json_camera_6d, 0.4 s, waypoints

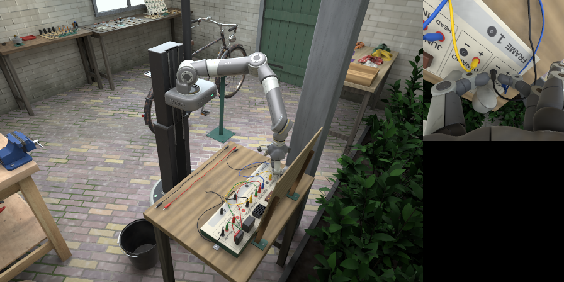R 329 151 1450, 0 80 60, 4 -60 80, 16, tips 0 -21 158, 30 118 163, 0 18 160, -30 120 161. Base. Camera 1039, 1 -81 -59
{"arm": {"position": [0.329, 0.151, 1.450], "rotation": [-0.999, -0.024, 0.036, 0.043, -0.597, 0.801], "gripper": 0.016, "thumb": [0.000, -0.021, 0.158], "index": [0.030, 0.118, 0.163], "middle": [0.000, 0.018, 0.160], "ring": [-0.030, 0.120, 0.161]}, "base": [0.000, 0.000, 0.000]}

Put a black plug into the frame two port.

{"arm": {"position": [0.307, 0.084, 1.422], "rotation": [-0.995, 0.088, -0.044, -0.090, -0.642, 0.761], "gripper": 0.021, "thumb": [0.000, -0.024, 0.158], "index": [0.030, 0.125, 0.157], "middle": [0.000, 0.022, 0.160], "ring": [-0.030, 0.125, 0.157]}, "base": [0.000, 0.000, 0.000]}
